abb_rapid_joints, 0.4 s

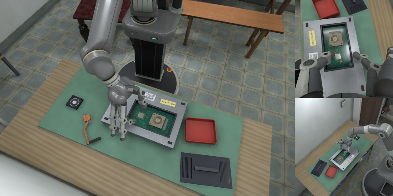R joints -10 26 -13 108 36 60 -37, 616 144 101, 14 53 -83, 96 -27 -1, 55, tips 0 -40 176, 30 124 157, 0 38 178, -30 124 157. Torso joints 673. Camera 932 271 793, -49 -14 -86, -29 96 1
MoveAbsJ [-10.4,26.1,-13.2,107.6,36.3,60.1,-37.1], vmax, fine, tool0;
g_MoveTo 54.8;
Set_thumb [0.0,-40.0,176.1];
Set_index [30.3,124.5,156.9];
Set_middle [0.0,38.1,178.3];
Set_ring [-30.3,124.3,157.1];
Set_torso [673.5];

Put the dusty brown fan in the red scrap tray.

MoveAbsJ [-12.3,29.3,-8.1,105.9,37.3,60.8,-42.9], vmax, fine, tool0;
Set_thumb [0.0,-40.2,176.1];
Set_index [30.3,124.3,157.2];
Set_middle [0.0,37.8,178.4];
Set_ring [-30.3,124.5,157.6];
